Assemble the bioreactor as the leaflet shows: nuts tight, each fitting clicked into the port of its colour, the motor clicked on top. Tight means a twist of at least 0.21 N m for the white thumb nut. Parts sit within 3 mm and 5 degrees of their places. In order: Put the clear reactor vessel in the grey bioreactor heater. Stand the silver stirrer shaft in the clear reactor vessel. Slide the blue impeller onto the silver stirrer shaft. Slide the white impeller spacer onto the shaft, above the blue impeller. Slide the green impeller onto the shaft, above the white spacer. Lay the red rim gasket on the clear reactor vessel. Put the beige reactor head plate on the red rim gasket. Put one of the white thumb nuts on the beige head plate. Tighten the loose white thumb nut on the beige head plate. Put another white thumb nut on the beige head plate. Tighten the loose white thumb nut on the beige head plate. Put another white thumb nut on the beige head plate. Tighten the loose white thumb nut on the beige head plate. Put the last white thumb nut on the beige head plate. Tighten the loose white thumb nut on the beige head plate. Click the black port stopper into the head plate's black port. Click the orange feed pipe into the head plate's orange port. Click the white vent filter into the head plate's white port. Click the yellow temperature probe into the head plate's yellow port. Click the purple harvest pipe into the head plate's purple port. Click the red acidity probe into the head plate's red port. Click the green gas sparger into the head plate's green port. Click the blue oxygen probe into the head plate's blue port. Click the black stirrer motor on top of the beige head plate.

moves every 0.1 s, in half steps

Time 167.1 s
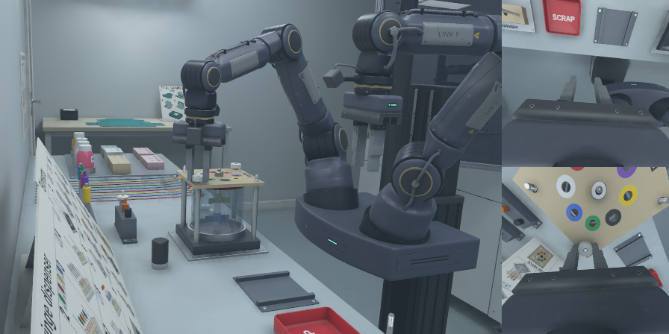C511 R474561524500600500598500482025e519480584 L554538466500600500461500592033e628477490

hold
hold
hold
hold
R500500504500496500500
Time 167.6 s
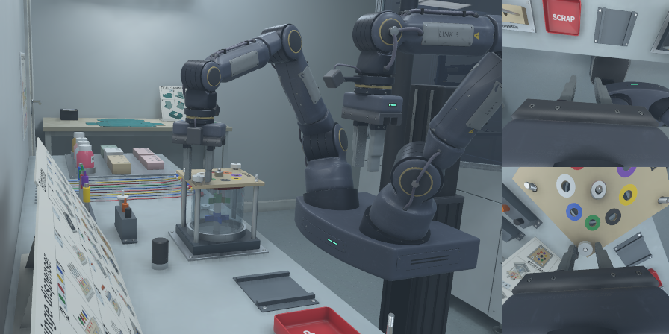C511 R474561524500600500598500482037e519480584 L554538466500600500461500592033e628477490

R501500502500474500500
R501498502500446500500
R500498504500420500500
R500498504498404501500
R501500502498400501500
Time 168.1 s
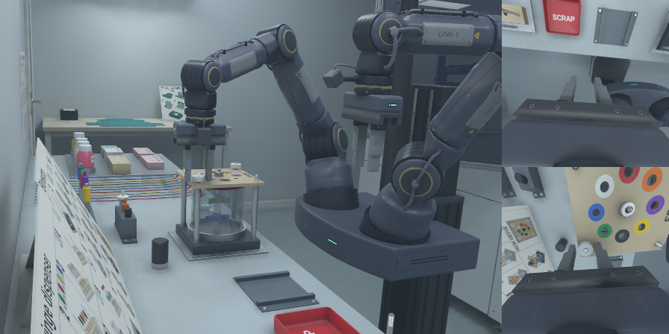C511 R474561524500600500589500545037e516481587 L554538466500600500461500592033e628477490

R501498502500396500500
R502498503500396500500
R501500502500396500500
R501500502500396500500e475512516
R501498502500396500500
